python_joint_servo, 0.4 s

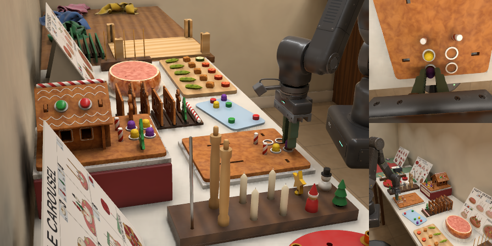R joints -42 31 119 0 30 26, 335 163 47, 0 0 -100, 27 -96 0, 18. Torso joints 435. Base. Camera 562 1266 580, 3 -91 -40, -100 -3 0
arm.servo_j([-0.740, 0.543, 2.084, -0.001, 0.519, 0.462])
arm.gripper.move(0.018)
torso.move(0.435)
base.move(0.000, 0.000, 0.000)

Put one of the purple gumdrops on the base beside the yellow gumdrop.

arm.servo_j([-0.741, 0.569, 2.088, -0.001, 0.488, 0.463])
arm.gripper.move(0.015)
